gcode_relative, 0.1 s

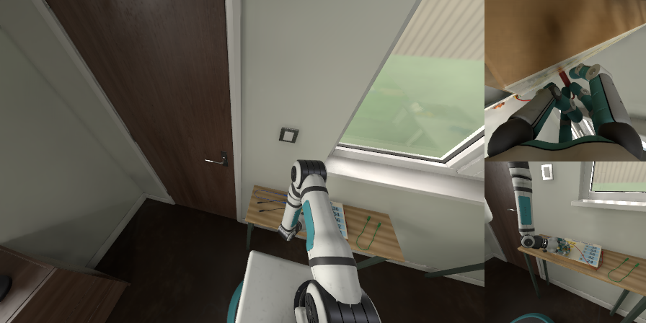R 519 -93 60, 66 -62 -44, 36 -26 90, 24, tips 0 28 100, 23 -8 147, 8 15 148, -8 14 147, -23 -8 147. Base. Camera 18 208 1016, 65 17 -74, 25 -97 0

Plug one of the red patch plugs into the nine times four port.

G91 G1 X1.5 Y-1.1 Z3.9 A0.0 B0.0 C0.0 S7.7
